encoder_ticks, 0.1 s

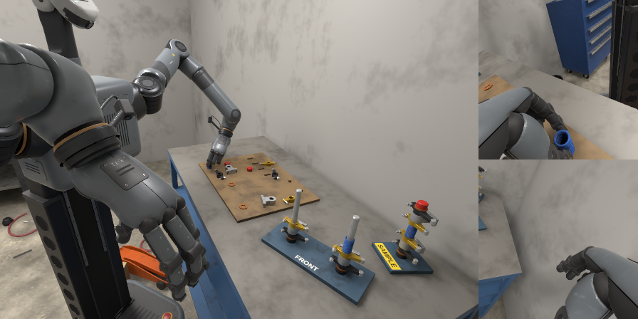R joints 58 88 -32 106 -98 79 -146, 548 -258 331, 0 0 -100, 100 0 0, 96, tips 17 -13 122, 29 106 123, 6 107 125, -18 107 121. L joints 64 129 -110 117 143 -63 -95, 177 468 43, -34 -7 -94, -37 93 7, 10, tips 17 -27 124, 25 -62 125, 6 -44 74, -13 -40 66. Torso joints 689. Base. Camera 743 -440 586, -38 81 -44, 90 44 3
2706,3047,1687,3249,933,2947,383,96,17,-13,122,29,106,123,6,107,125,-18,107,121,2771,3514,793,3377,3672,1336,969,10,17,-27,124,25,-62,125,6,-44,74,-13,-40,66,689,0,0,2048

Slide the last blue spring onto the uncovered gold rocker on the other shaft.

2705,3047,1687,3249,933,2947,383,96,17,-13,122,29,106,124,6,107,125,-18,107,121,2771,3516,795,3378,3672,1334,970,0,18,-38,122,24,-53,122,6,-44,71,-13,-40,63,689,0,0,2048
